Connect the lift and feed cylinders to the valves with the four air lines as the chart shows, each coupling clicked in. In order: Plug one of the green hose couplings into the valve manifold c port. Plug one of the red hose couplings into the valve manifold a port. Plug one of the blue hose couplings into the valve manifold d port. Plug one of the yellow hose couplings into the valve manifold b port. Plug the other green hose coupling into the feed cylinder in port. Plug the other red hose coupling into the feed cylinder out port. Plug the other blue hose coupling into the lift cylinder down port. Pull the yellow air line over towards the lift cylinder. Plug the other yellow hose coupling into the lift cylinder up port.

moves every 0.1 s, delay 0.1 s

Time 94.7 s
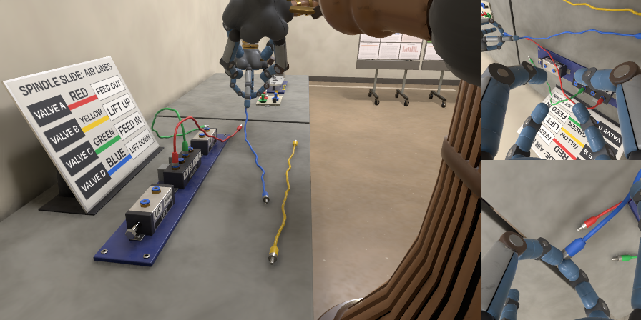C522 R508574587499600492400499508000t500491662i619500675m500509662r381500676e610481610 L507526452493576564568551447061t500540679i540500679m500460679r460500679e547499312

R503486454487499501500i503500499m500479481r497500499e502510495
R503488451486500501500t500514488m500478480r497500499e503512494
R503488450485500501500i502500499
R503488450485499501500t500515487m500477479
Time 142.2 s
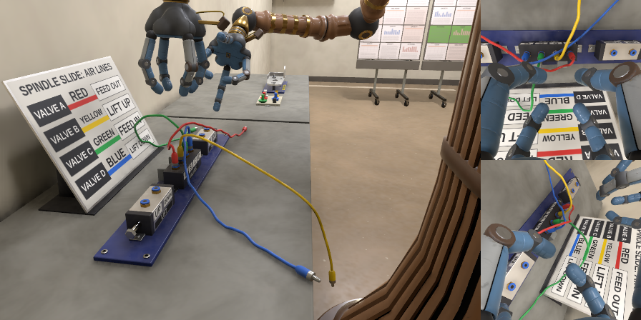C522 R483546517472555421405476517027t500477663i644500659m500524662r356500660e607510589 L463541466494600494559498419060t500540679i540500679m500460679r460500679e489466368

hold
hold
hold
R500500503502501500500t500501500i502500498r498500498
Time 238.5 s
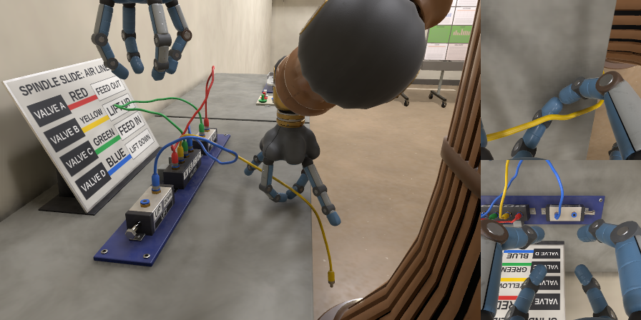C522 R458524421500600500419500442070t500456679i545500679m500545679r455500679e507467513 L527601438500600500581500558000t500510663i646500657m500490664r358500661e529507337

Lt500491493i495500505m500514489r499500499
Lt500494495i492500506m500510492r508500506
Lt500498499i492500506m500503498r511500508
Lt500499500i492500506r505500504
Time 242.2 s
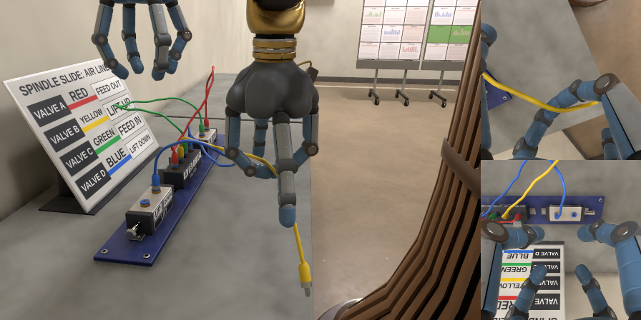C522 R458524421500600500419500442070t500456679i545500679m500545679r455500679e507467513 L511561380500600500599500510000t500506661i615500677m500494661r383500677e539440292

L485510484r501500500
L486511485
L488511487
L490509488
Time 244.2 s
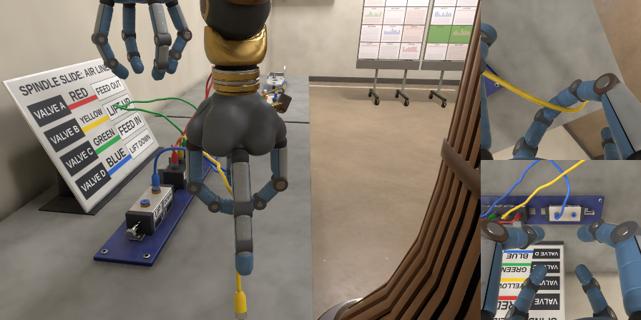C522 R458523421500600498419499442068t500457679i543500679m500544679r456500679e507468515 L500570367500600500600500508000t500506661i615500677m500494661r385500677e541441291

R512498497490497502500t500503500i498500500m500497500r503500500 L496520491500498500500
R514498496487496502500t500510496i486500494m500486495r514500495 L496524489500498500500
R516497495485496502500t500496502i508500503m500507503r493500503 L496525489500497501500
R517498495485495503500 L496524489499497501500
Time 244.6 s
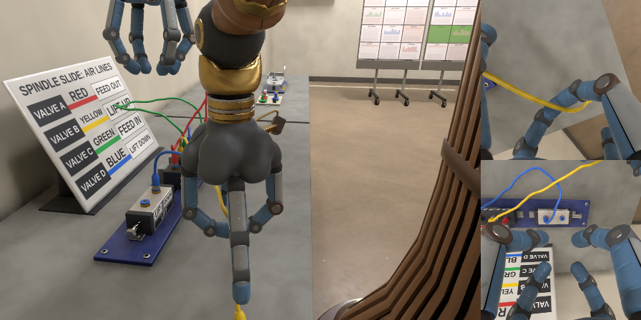C522 R463523418497598482422486439047t500466676i531500675m500532675r468500675e512477524 L497580363500600500599500512000t500506661i615500677m500494661r385500677e542448291

R517498494484495503500r491500504 L497523489499497501500e507522500
R517498494484495502500m500504502e517525521 L499520490500497500500e515528498
R518498494484495502500 L501518491500497500500e513524499
R518498494484495502500 L501517492500498501500
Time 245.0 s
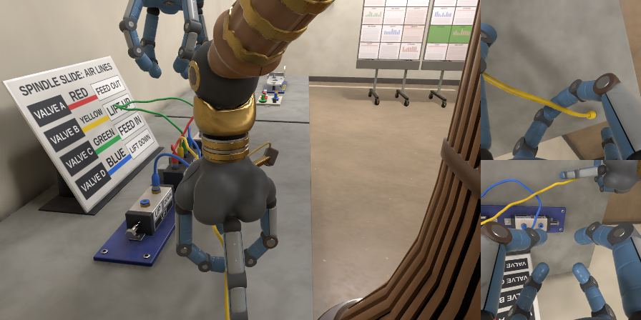C522 R470522415495591460428469438060t500461678i540500678m500540679r460500679e519488534 L496590358500600500599499516000t500506661i615500677m500494661r385500677e547458291

R516498494484495502500 L501516492500498501500
R514498495486496502500 L501515493500497501500e511520501
R512498496489497502500 L501514493e517526501
R510499497492498502500 L501510495500498500500e512519501
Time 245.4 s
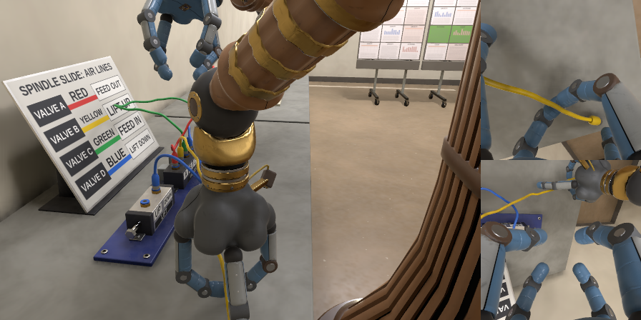C522 R476521411495580441433453442060t500460678i540500679m500540679r460500679e529499539 L496597355500600500598500520000t500506661i615500677m500494661r385500677e553466291

R507500498494498501500 L501506497e503510502
L501503499
hold
hold
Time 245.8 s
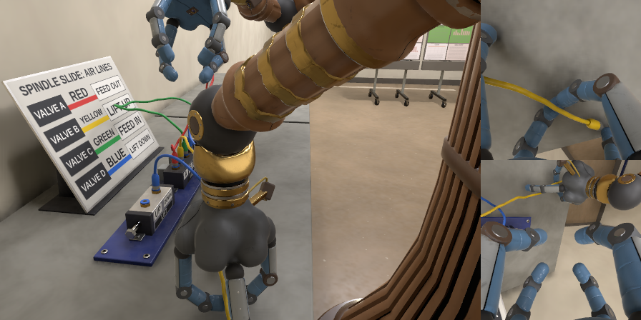C522 R478521410496576435435449444060t500460678i540500679m500540679r460500679e531502540 L496600353500600500598500521000t500506661i615500677m500494661r385500677e554468291

hold
hold
Lt500483485i501500500m500527474r499500500
Lt500493491i511500495m500515484r494500497
Lt500509499i517500491m500495497r485500492
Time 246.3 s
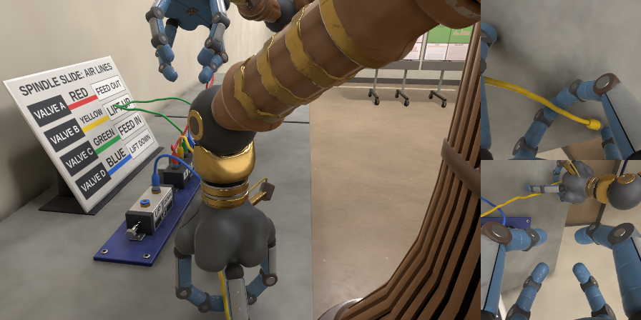C522 R478521410496576435435449444060t500460678i540500679m500540679r460500679e531502540 L496600353500600500598500521000t500506661i617500677m500494661r384500677e554468291

Lt500517502i522500486m500483501r477500486
Lt500516504i519500486m500481504r482500489
Li514500489m500482505r486500490
Li508500493m500493502r490500492
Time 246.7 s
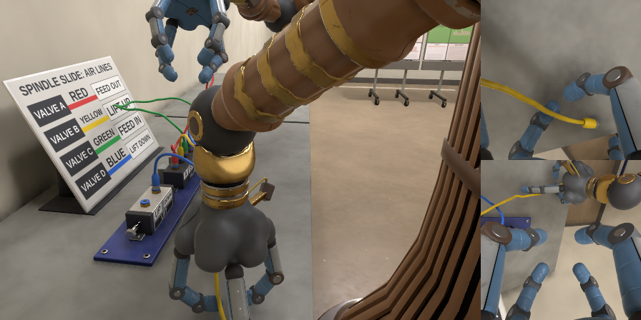C522 R478521410496576435435449444060t500460678i540500679m500540679r460500679e531502540 L496600353500600500598500521024t500522663i640500662m500479662r362500664e554468291

Li504500497m500499500
Lm500502500
hold
hold
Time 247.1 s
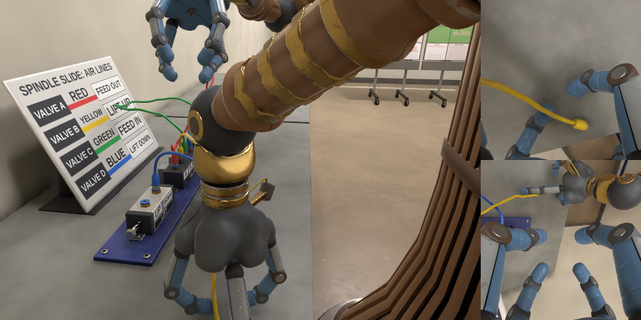C522 R478521410496576435435449444060t500460678i540500679m500540679r460500679e531502540 L496600353500600500598500521029t500524663i646500657m500475663r354500658e554468291

hold
L501498501
L501494501
L501489500
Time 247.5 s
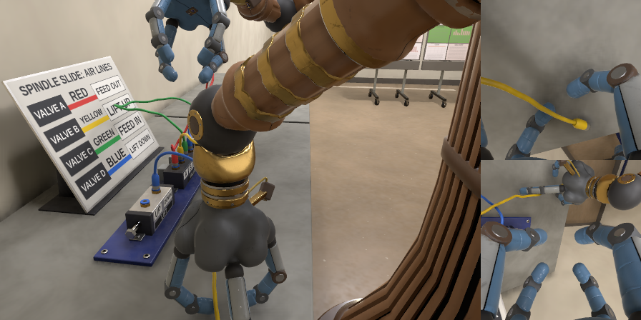C522 R478521410496576435435449444060t500460678i540500679m500540679r460500679e531502540 L496599353500600500598500521029t500524663i646500658m500476663r354500658e554468291

L501482501
L502478500500499500500
L503479493499498500500
L506484485500496500500
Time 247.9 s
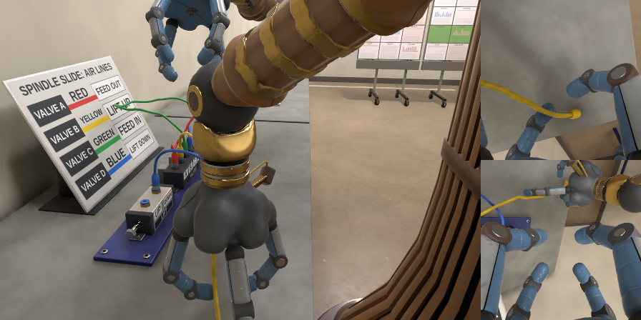C522 R478521410496576435435449444060t500460678i540500679m500540679r460500679e531502540 L496592352500600500598500522029t500524663i646500658m500476663r354500658e555464289

L509492474500493500500e518488490
L511497465500491500500e522490490
L513500461500490500500e526494491
L512501463500490500500e525495492
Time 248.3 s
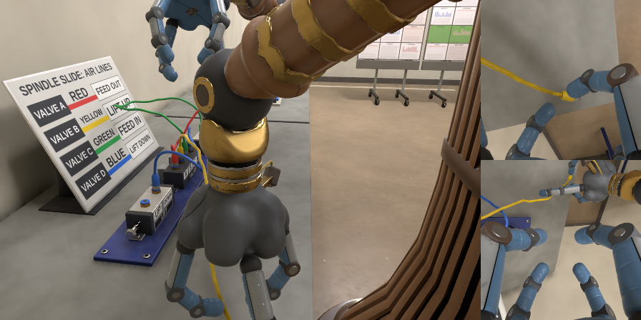C522 R478521410496576435435449444060t500460678i540500679m500540679r460500679e531502540 L501589338500600500594500535029t500524663i646500657m500476663r354500658e567458284

L510504470500491500500e519498495
L507506480500494500500e511502498
L504506491500497500500e503503500
L502505497e499504501
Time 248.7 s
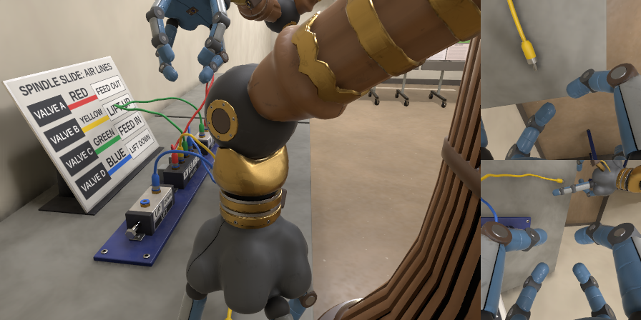C522 R478521410496576435435449444060t500460678i540500679m500540679r460500679e531502540 L503592328500600500590500543029t500524663i646500658m500476663r354500658e573458282

hold
hold
hold
hold
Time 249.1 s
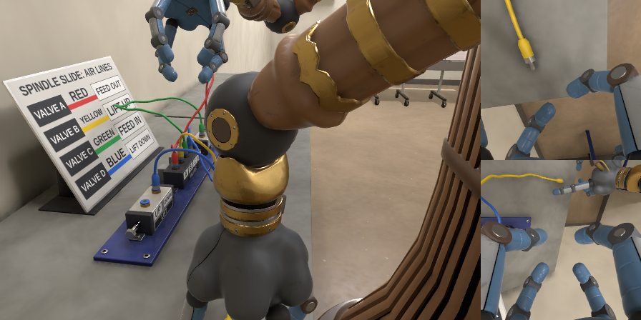C522 R478521410496576435435449444060t500460678i540500679m500540679r460500679e531502540 L503593328500600500590500543029t500524663i646500658m500476663r354500658e573458282

hold
hold
L500499503499502500500t500499499m500501499
L499500505499505500500t500495497i497500502m500508495r503500502
L497500508500509500500t500498500i501500500m500503500r500499500
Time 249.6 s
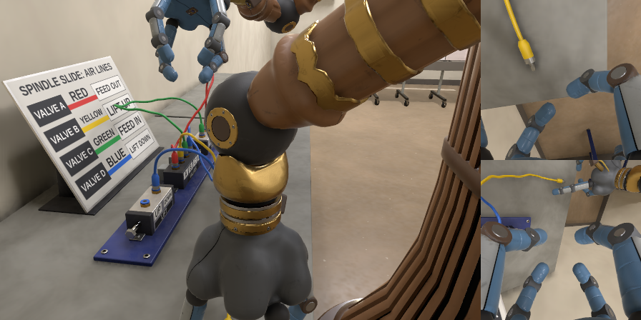C522 R478521410496576435435449444060t500460678i540500679m500540679r460500679e531502540 L503593328500600499592500540026t500523662i645500658m500477662r355500658e572458283

L495500510500512500500t500496498i499500501m500506497r501500501
L494500513500514500500t500491494i496500504m500514491r504500504
L494500514500516500500t500499499i501500500m500502499r499500500
L494500514500516500500t500496498i496500503m500506497r504500503
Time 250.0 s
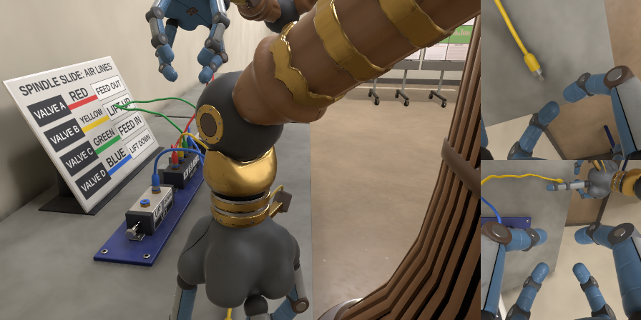C522 R478521410496576435435449444060t500460678i540500679m500540679r460500679e531502540 L500593333500600500598500520008t500515658i643500660m500488656r357500660e565457284

L494500513500515500500t500505505i503500497m500491507r497500497e478496506
L494500513500515500500i503500497r497500497e480497506
L494500511500514500500i508500493r492500493e489505505
R502499501 L496500508500510500500i505500496r495500496e498510503
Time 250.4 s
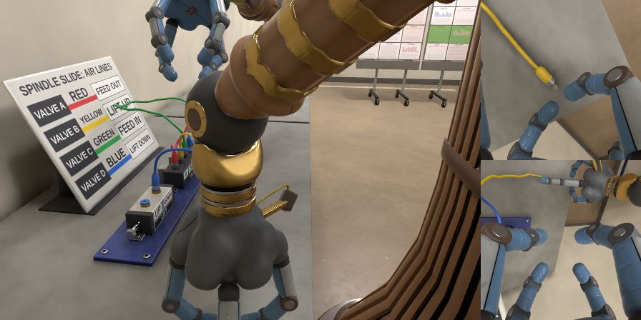C522 R478521410496576435435449444060t500460678i540500679m500540679r460500679e531502540 L497594339500600500600500497020t500520663i643500661m500480662r357500661e558457286

L498499505500506500500i504500496r496500496e501510502
L500499503i501500499r499500499e502507501
Le500504501
hold
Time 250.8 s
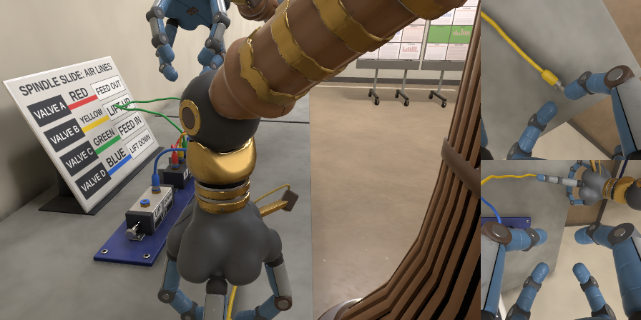C522 R478521410496576435435449444060t500460678i540500679m500540679r460500679e531502540 L496594340500600500600500492021t500520663i646500657m500480663r354500657e559460286

hold
L501502501
L501506501
L501510501500501501500
L501512501
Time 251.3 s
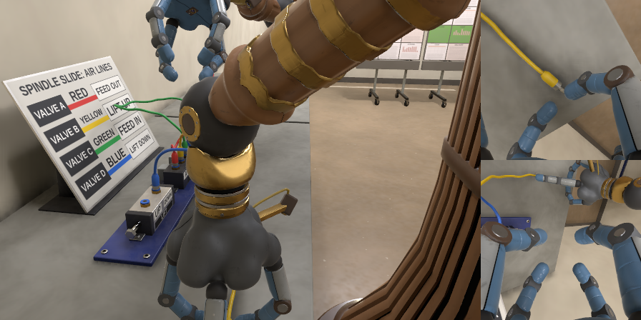C522 R478521410496576435435449444060t500460678i540500679m500540679r460500679e531502540 L496597340500600500600500491021t500520663i646500657m500480663r354500657e559462287

L501512500
L501511500
L501508501
L501504501
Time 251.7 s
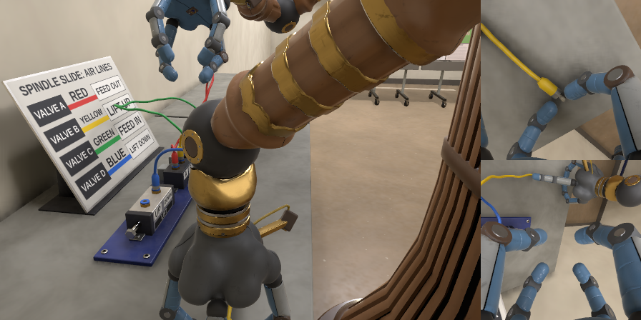C522 R478521410496576435435449444060t500460678i540500679m500540679r460500679e531502540 L496602340500600500600500491021t500520663i646500657m500480663r354500657e559466288

L501501501
hold
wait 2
Lt500495500m500505500
hold
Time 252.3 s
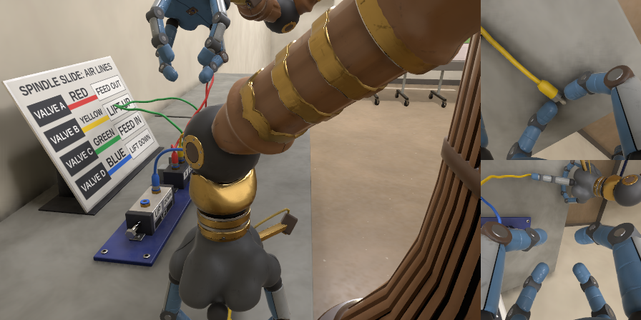C522 R478521410496576435435449444060t500460678i540500679m500540679r460500679e531502540 L496603340500600500600500491021t500520663i646500657m500480663r354500657e559466288

Lt500495500m500505500
Lt500495500m500505500
Lt500495500m500505500
Lt500500499m500501499
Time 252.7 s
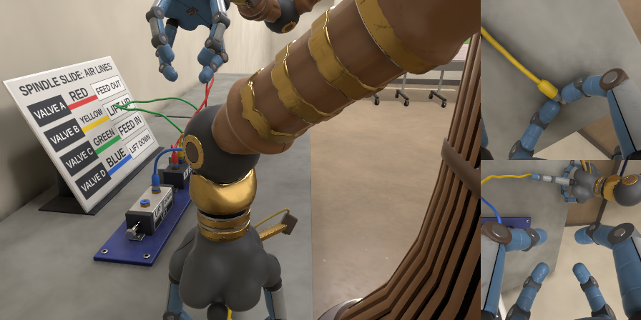C522 R478521410496576435435449444060t500460678i540500679m500540679r460500679e531502540 L496603340500600500600500491009t500513663i646500657m500485664r354500657e559466288

Lt500495495i497500503m500510492r503500503
Lt500490490i493500506m500518484r507500506
Lt500487491i493500506m500519485r507500506
Lt500492495i492500506m500511492r508500506
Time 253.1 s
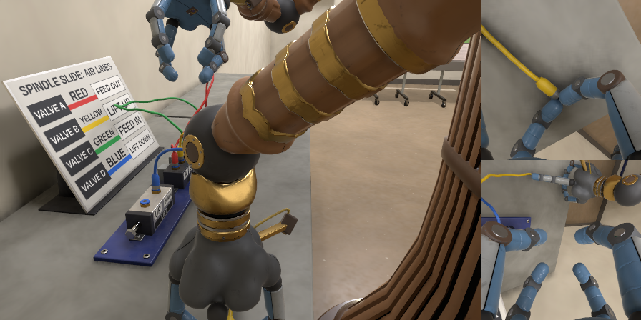C522 R478521410496576435435449444060t500460678i540500679m500540679r460500679e531502540 L496603340500600500600500491001t500511660i644500660m500490660r356500660e559466288

Li492500506r508500506
Lt500491493i492500506m500515489r508500506
Lt500492494i492500506m500514490r508500505
Lt500490492m500517487r508500505
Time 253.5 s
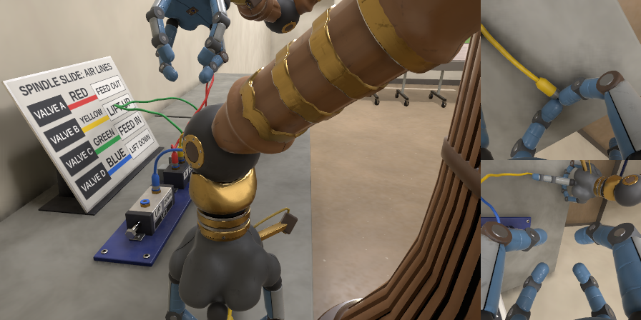C522 R478521410496576435435449444060t500460678i540500679m500540679r460500679e531502540 L496602340500600500600500491001t500510661i639500663m500490661r366500667e559466288

Lt500487489i492500506m500520483r508500505
Lt500485488i492500506m500522480r508500505
Lt500483486m500525477
Lt500481483m500527473
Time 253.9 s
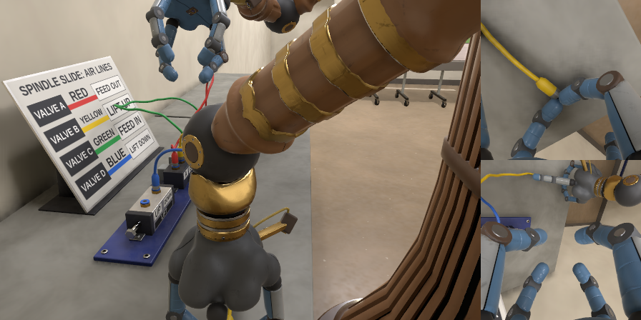C522 R478521410496576435435449444060t500460678i540500679m500540679r460500679e531502540 L496602340500600501600501491000t500510661i637500665m500490661r376500673e559466288

Li492500506m500528473
L501498500
L501495500
L502490500e496492499
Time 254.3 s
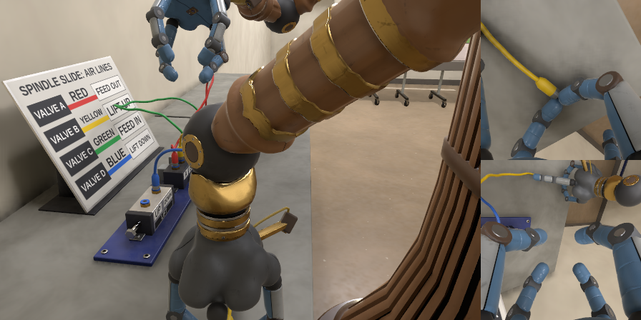C522 R478521410496576435435449444060t500460678i540500679m500540679r460500679e531502540 L496602340500600501600500491000t500509662i634500667m500490662r379500675e559465288

L502480501e497486497
L501469502500500500500t500484485i497500502m500525477r501500500e499480495
L499463501502499500500t500487489i496500502m500520483r504500502e503476493
L497461502505499500500t500489491i497500502m500517486e506474492
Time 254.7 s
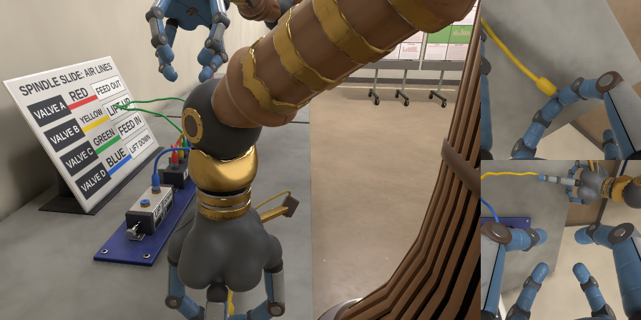C522 R478521410496576435435449444060t500460678i540500679m500540679r460500679e532502540 L496594340499600500600501491000t500510662i629500671m500490662r379500676e560459286

L494463502509499500500t500487489i500501500m500520483r503500501
L491470502513498499500t500485487i499500500m500522480r501500500
R501498498 L489475502516497499500t500483485i501500499m500525476
R500498493 L487478503518496500500t500482483m500527473r501500500
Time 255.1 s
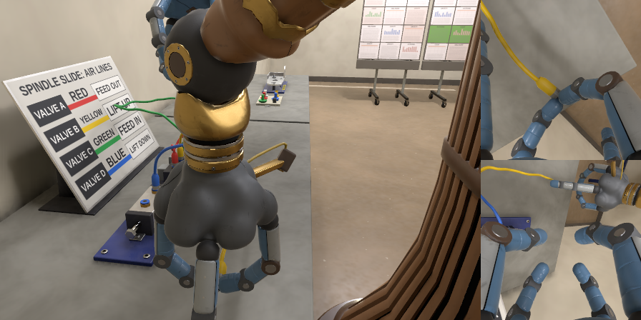C522 R478521410496576435435449444060t500460678i540500679m500540679r460500679e531502540 L492577341500599515600501494000t500509662i624500674m500490662r383500677e567449282

R499498484 L486479503519496501500t500481482i506500496m500529471
R498498474 L487480503519496501500
R496496464e482487472 L487480503518496500500e514520501
R495495457e479483466 L487480503518497500500e510523503
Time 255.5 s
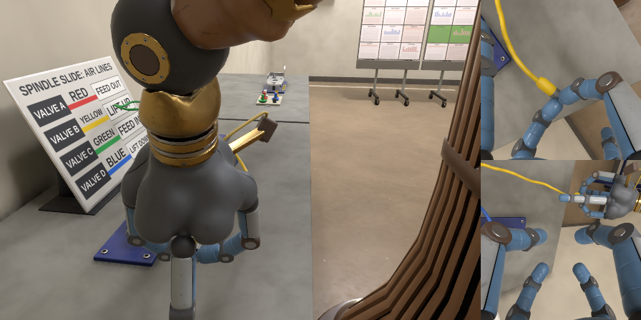C522 R477520401496576435435449444060t500460678i540500679m500540679r460500679e526499532 L486568343497591541600502501000t500509662i624500674m500490662r385500677e575455281

R494496454 L486480504519497501500e509527505
R495498454 L487480504519496500500
R497503457 L489481504517496500500
R499511462 L490483504516497501500
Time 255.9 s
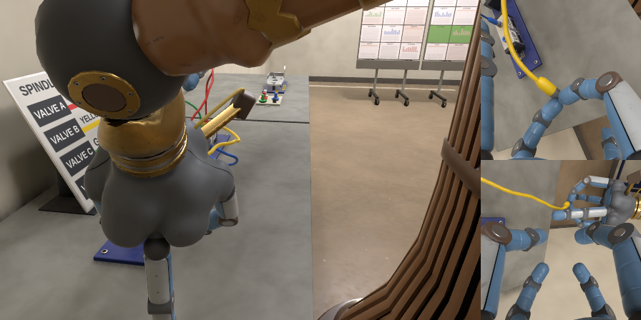C522 R474520380497577436435450443060t500460678i540500679m500540679r460500679e519493515 L480559345495577564600501507000t500509662i624500674m500490662r385500677e579466283

R501520466 L492486504513498501500
R503528470e502503473 L495491503508498500500
R504530474 L498495502505499500500t500482483m500527473r501500500
R504528478 Lt500485487i503500498m500523479r504500501
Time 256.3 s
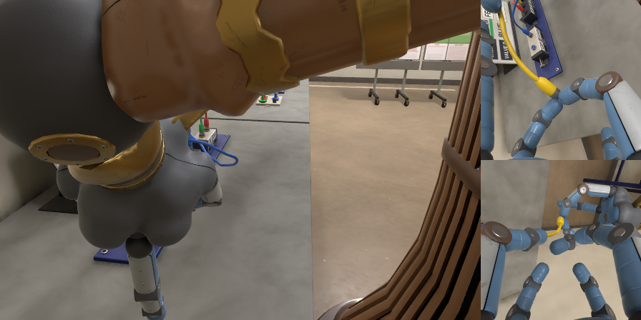C522 R474530365497577436435450443060t500460678i540500679m500540679r460500679e520494503 L476553346492565575600501510000t500509662i624500674m500490662r385500677e580472285

R503522483 Lt500489491i501500499m500518485r506500502
R503514490 Lt500491493i502500498m500514488r503500501
R503507496 Li505500497r499500500
Lr497500499
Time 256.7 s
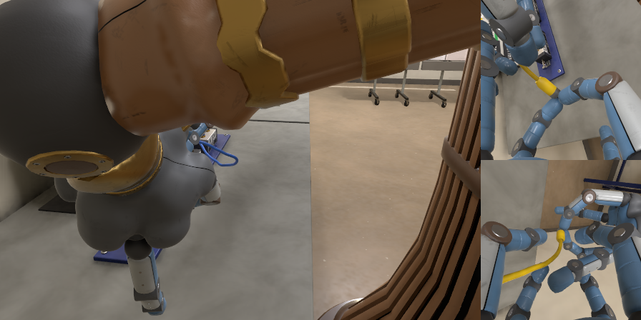C522 R475538358496576435435449444060t500460678i540500679m500540679r460500679e521496498 L476553346492564576600501510000t500509662i620500676m500490662r389500679e580472285

hold
R501499501
Li503500498r498500499
R501501499t500504501i496500501m500494500r506500500
